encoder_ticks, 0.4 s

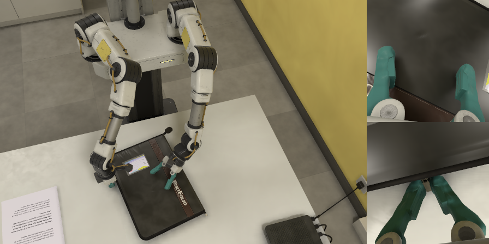R joints -23 81 -44 80 -111 -48 34, 515 -245 764, 1 0 -100, 98 18 1, 6. L joints 1 80 18 75 -88 -32 -151, 566 -54 788, 36 -74 -57, -90 -44 0, 72. Torso joints 690. Camera 1139 -139 2056, -53 16 -83, 28 96 1
1792,2971,1543,2956,784,1504,2436,6,2062,2961,2249,2897,1042,1688,335,72,690

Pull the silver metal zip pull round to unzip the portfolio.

1777,2901,1576,3138,843,1572,2293,4,2058,2970,2246,2887,1040,1692,339,72,690
